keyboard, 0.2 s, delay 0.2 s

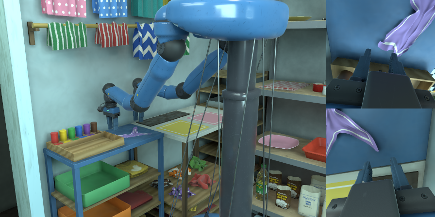R -161 534 1867, -3 100 -3, -73 0 68, 41. L -296 536 1708, 3 100 2, 73 -1 -68, 40. Base. Camera 1323, 0 24 97, 100 1 0

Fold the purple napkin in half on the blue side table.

R> a3 f11 s5 x11 L> d1 f10 w3 x10
